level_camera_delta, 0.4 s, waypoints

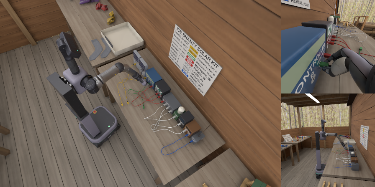R 104 1489 1023, 66 71 26, 36 0 -93, 2, tips 9 30 103, 13 49 105, 6 38 52, -8 36 47. Base. Camera 2340, 1 86 52, 100 -1 0

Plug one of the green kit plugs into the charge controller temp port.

R498500498500499500498t508523489i506473486m500500500r500500500 B500500500
